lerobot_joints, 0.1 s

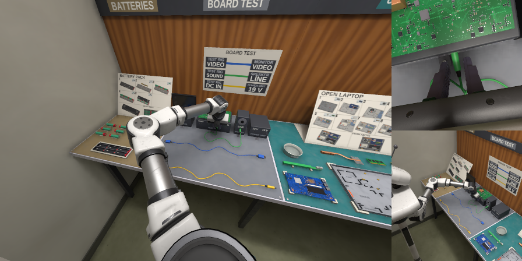R joints -47 100 97 88 96 66 -43, 894 30 55, 40 -1 -92, -2 -100 0, 23. Torso joints 560. Base. Camera 253 19 558, 74 17 -65, 22 -98 0
{"j1.pos": -47.0, "j2.pos": 99.8, "j3.pos": 96.9, "j4.pos": 88.2, "j5.pos": 95.9, "j6.pos": 65.6, "j7.pos": -43.1, "grip.pos": 21, "t1.pos": 559.6, "forward.pos": 0.0, "left.pos": 0.0, "turn_left.pos": 0.0}

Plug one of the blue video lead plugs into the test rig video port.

{"j1.pos": -47.7, "j2.pos": 100.5, "j3.pos": 96.2, "j4.pos": 89.5, "j5.pos": 95.3, "j6.pos": 66.1, "j7.pos": -43.0, "grip.pos": 21, "t1.pos": 559.6, "forward.pos": 0.0, "left.pos": 0.0, "turn_left.pos": 0.0}
